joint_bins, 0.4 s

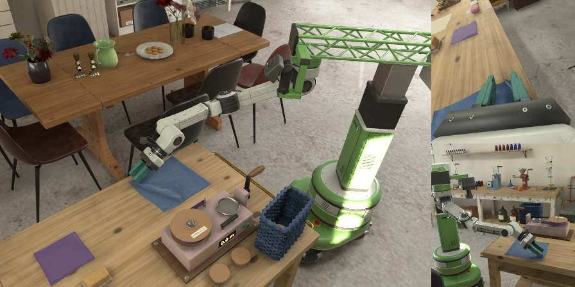R joints -16 77 -67 29 -120 33 11, 1034 497 906, 63 54 -56, 60 -80 -9, 34. Torso joints 328. Camera 712 1565 1966, 0 -78 -63, -100 -5 5

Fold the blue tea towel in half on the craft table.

143 144 124 163 136 173 134 92 128
